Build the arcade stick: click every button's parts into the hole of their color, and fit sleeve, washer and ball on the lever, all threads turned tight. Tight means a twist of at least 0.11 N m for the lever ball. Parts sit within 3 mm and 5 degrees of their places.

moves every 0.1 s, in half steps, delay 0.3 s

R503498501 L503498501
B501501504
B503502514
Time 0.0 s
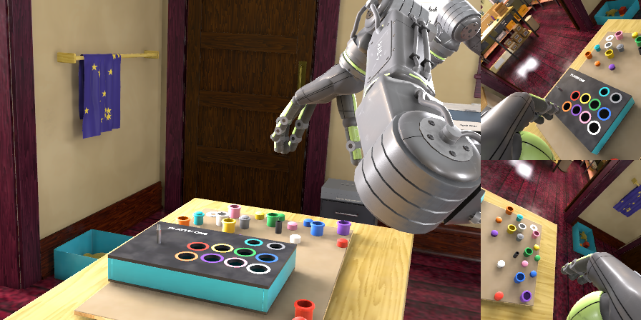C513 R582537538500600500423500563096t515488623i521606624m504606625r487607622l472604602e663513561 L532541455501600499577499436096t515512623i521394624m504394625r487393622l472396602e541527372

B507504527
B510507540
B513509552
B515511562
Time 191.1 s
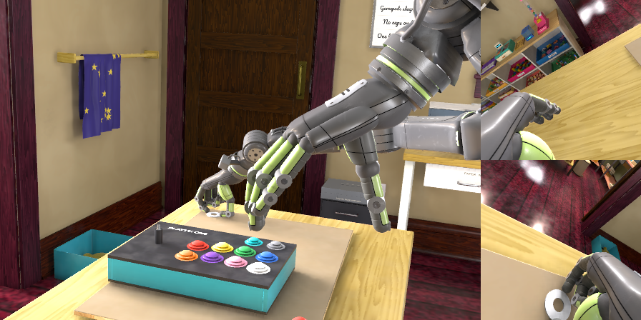C513 R488614583500600500417500556020t516521606i517569607m506543574r490540565l479539559e583549556 L520541376501600500600499492096t515512623i521394624m504394625r487393622l472396602e575528314

Rm500500497r500500497l501501498
Rm500500497r500500497l500500498
hold
Rm500500497r500501498l500501498
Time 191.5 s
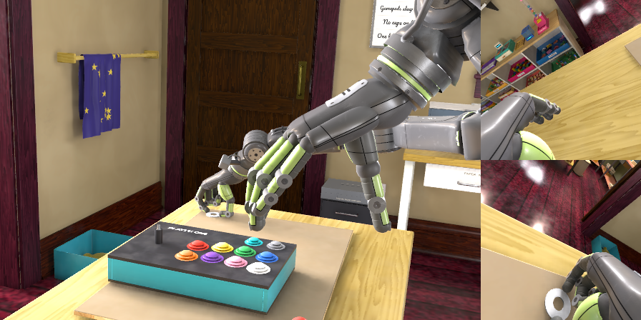C513 R488614582500600500417500556019t517523607i517569607m506544569r490540561l479539556e583549556 L521541376501600500600499492096t515512623i521394624m504394625r487393622l472396602e575528314

R502498499
R502494499
R502488499m500501499r499501499l500501499
R503480497
R503474497
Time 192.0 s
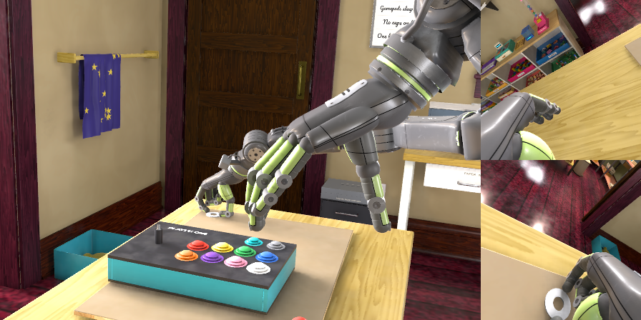C513 R488614582500600500417500556019t517523607i517569607m506544566r490541558l479540553e583549556 L521541376501600500600499492096t515512623i521394624m504394625r487393622l472396602e575528314

R503466500
R501458494500498500500
R493448464500494500500
R484442430500490500500
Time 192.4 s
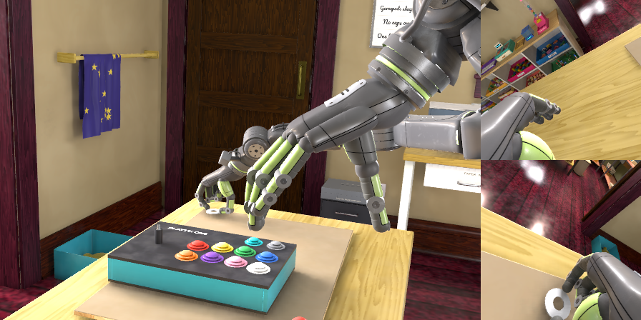C513 R488611582500600500417500556019t517523607i517570608m506544565r490542558l478541552e583547557 L520541376501600500600499492096t515512623i521394624m504394625r487393622l472396602e575528314

R477446410500488500500
R477454403500488500500
R475460401500488500500e472482485
R477464403500488500500e469484481
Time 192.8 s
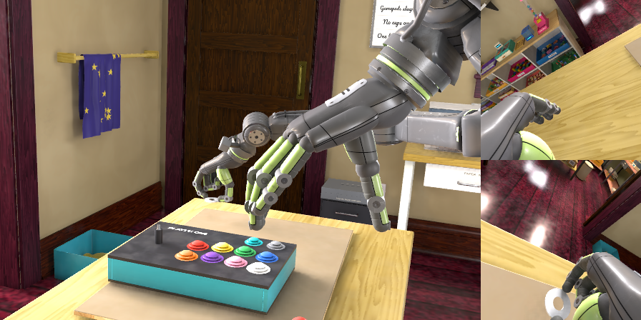C513 R487601576500600500415500553019t517523607i517570608m506545564r490542558l478541552e584544558 L521541376501600500600499492096t515512623i521394624m504394625r487393622l472396602e575528314

R475468401500488500500e462486477
R475474401500488500500
R474476400500488500500
R474478400500488500500
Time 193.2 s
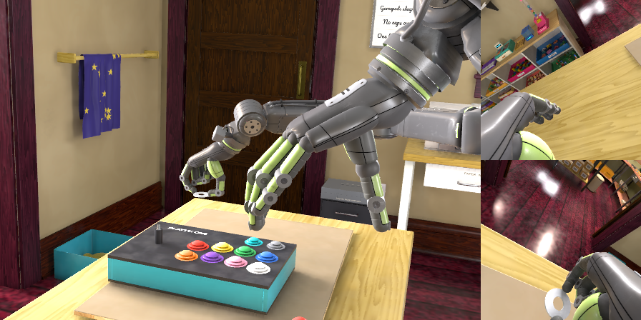C513 R481593555500600500411500545019t517523607i517570608m506545564r490542558l478541552e579541555 L520541376501600500600499492096t515512623i521394624m504394625r487393622l472396602e575528314

R474482400500490500500
R476486398500490500500e456492456
R474492397500488500500e454492450
R475498401500488500500e458496449
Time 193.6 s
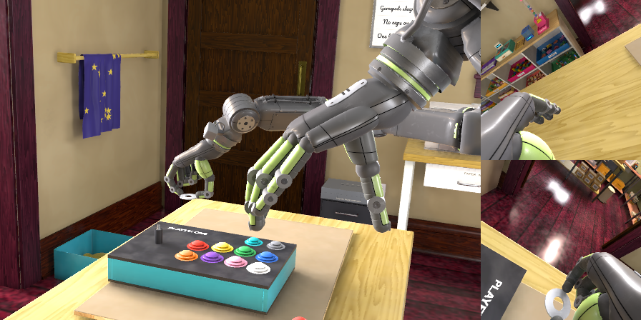C513 R475588533500600500407500537019t517523607i517570608m506545564r490542558l478541552e572539549 L520541376501600500600499492096t515512623i521394624m504394625r487393622l472396602e575528314

R476504408500490500500
R479506421500490500500
R486510442
R491508464498496501500
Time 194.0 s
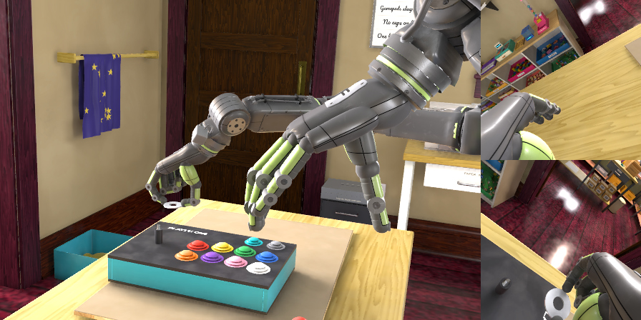C513 R469587511500600500404500529019t517523607i517570608m506545564r490542558l478541552e562538539 L520541376501600500600499492096t515512623i521394624m504394625r487393622l472396602e575528314

R497504484
hold
hold
hold
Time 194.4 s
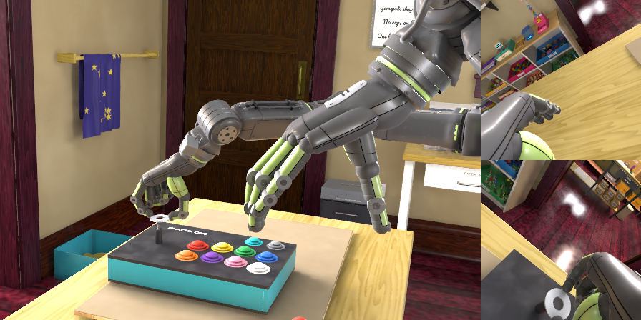C513 R465589498500600500403500525019t517523607i517570608m506545564r490542558l478541552e557539530 L520541376501600500600499492096t515512623i521394624m504394625r487393622l472396602e575528314

R503498500
hold
R501500502
R503504503
R503510503
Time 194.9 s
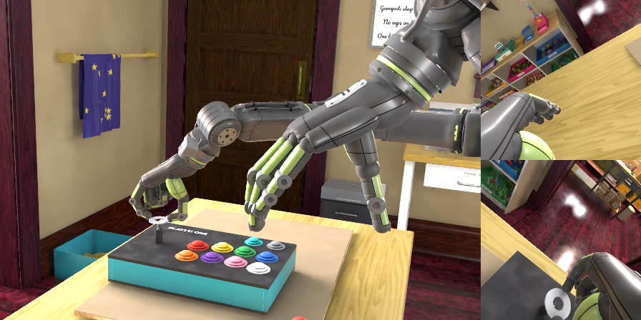C513 R465589497500600500403500524019t517523607i517570608m506545564r490542558l478541552e557539530 L520541376501600500600499492096t515512623i521394624m504394625r487393622l472396602e575528314

R503514503
R501512502
hold
hold
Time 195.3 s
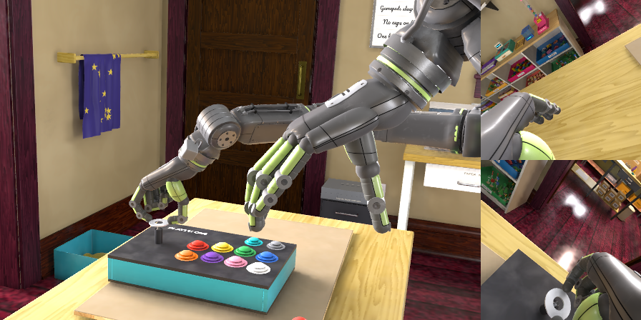C513 R465591498500600500403500524019t517523607i517570608m506545564r490542558l478541552e557540530 L520541376501600500600499492096t515512623i521394624m504394625r487393622l472396602e575528314

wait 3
R503498503
hold
R503498503
hold
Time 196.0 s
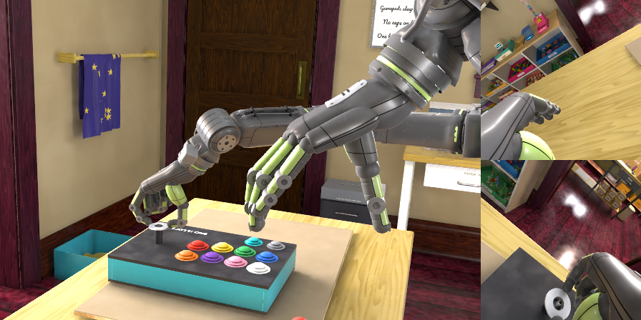C513 R465592497500600500403500524019t517523607i517570608m506545564r490542558l478541552e557541530 L520541376501600500600499492096t515512623i521394624m504394625r487393622l472396602e575528314

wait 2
R503500500t499503499i501495498r500501500
R503502500
R503504500
R501506502
R501508502
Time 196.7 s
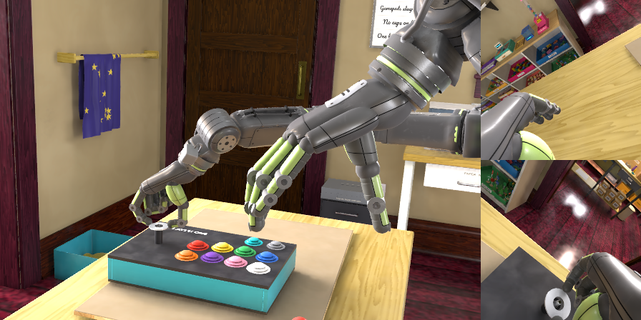C513 R465592498500600500403500524019t516523607i517570608m506545564r490542557l478541552e557541530 L520541376501600500600499492096t515512623i521394624m504394625r487393622l472396602e575528314

R501510502
R503510500
R503508500
R503508500
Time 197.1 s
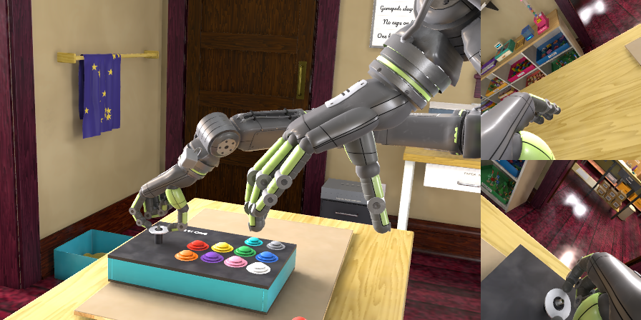C513 R465594498500600500403500524019t516523607i517570608m506545564r490542558l478541552e557542530 L520541376501600500600499492096t515512623i521394624m504394625r487393622l472396602e575528314

R501508502
R501506502
hold
R503498500
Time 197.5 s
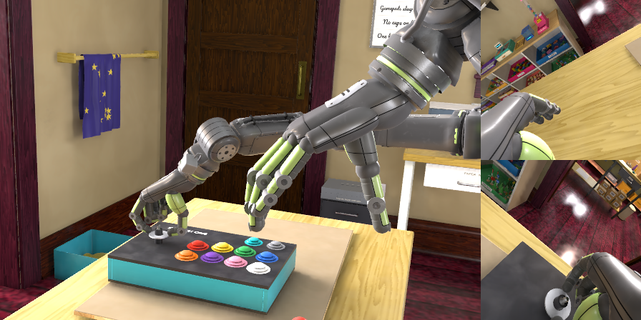C513 R465597498500600500403500524019t516523607i517570608m506545564r490542558l478541552e557543530 L520541376501600500600499492096t515512623i521394624m504394625r487393622l472396602e575528314

hold
Rt500502499i500496499
Rt500501500i500499500
R503494500t500499500i500501500
Rt500496500i500503500
R501490502i500504500
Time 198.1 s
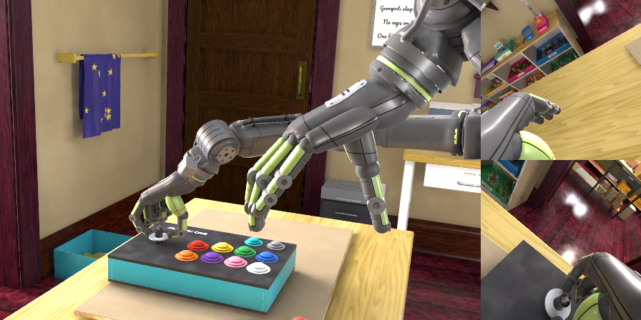C513 R465597498500600500403500524019t516523607i517570608m506545564r490542558l478541552e557544530 L520541376501600500600499492096t515512623i521394624m504394625r487393622l472396602e575528314

R501474502i500504500m500499504r500498503l500500502
R503460500m500499507r500498504l500500503e496478498
R503468500m500499507r500499503l500499504e500482500
R504486502m500500505r500500502l501498505e500492500
